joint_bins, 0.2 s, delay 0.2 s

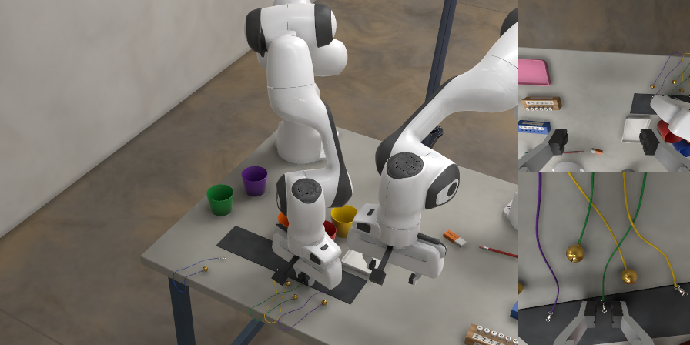R joints 17 36 10 122 -15 23 54, 553 -95 865, 0 0 -100, -27 -96 0, 16. L joints 16 18 5 111 -2 51 21, 636 148 1076, 0 0 -100, 0 -100 0, 80. Camera 1726 478 2197, -68 -41 -61, -49 87 -3

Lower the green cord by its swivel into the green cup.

128 128 128 128 128 128 128 1 128 128 128 128 128 128 128 255
